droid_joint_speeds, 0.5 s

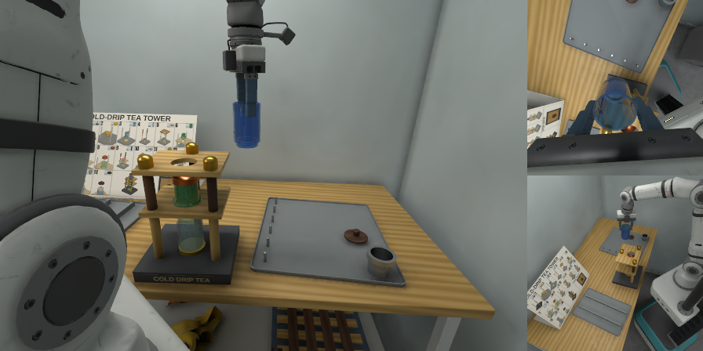R joints -25 10 103 0 67 54, 479 199 337, 0 0 -100, -48 -88 0, 59. Torso joints 496. Base. Camera 67 -223 414, 69 62 -37, 67 -74 2

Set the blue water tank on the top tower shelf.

[-0.38, -0.35, 0.33, -0.01, 0.01, 0.26, 0.55, 0.000, 0.000, 0.000, 0.000]
